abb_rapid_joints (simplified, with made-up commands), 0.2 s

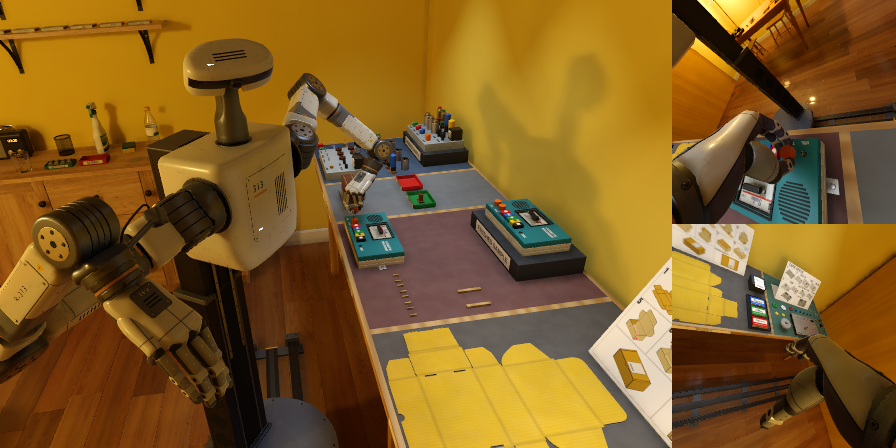R joints -51 71 97 119 94 -98 10, 325 -502 422, 0 0 -100, 100 0 0, 96, tips 15 -12 123, 21 106 124, 4 106 125, -13 107 122, -28 104 102. L joints 64 119 -111 94 -58 79 24, 67 585 93, 1 0 -100, 43 90 0, 14, tips 15 -33 124, 24 -63 125, 6 -61 125, -10 -43 56, -22 -42 51. Torso joints 748. Base. Camera 731 -831 891, -41 78 -48, 90 44 -5
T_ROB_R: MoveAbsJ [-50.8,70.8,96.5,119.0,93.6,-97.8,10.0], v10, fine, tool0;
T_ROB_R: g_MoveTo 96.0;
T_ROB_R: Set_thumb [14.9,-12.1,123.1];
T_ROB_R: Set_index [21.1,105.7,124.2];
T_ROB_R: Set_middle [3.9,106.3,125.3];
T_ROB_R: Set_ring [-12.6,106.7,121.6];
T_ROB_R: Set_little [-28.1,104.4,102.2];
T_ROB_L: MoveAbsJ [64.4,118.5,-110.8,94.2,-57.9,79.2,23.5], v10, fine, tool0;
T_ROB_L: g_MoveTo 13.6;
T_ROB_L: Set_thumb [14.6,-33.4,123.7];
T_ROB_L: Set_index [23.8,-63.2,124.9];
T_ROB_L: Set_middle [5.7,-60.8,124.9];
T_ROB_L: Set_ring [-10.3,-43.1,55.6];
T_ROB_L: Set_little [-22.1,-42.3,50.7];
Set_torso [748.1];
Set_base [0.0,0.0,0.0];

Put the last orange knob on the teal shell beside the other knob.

T_ROB_R: Set_thumb [14.9,-12.0,123.1];
T_ROB_L: MoveAbsJ [64.3,118.5,-112.6,92.9,-57.8,78.4,21.5], v80, fine, tool0;
T_ROB_L: g_MoveTo 0.0;
T_ROB_L: Set_thumb [17.0,-50.6,117.7];
T_ROB_L: Set_index [22.2,-53.2,121.8];
T_ROB_L: Set_middle [5.3,-52.0,120.9];
T_ROB_L: Set_ring [-10.6,-43.4,55.5];
T_ROB_L: Set_little [-21.7,-42.3,50.6];
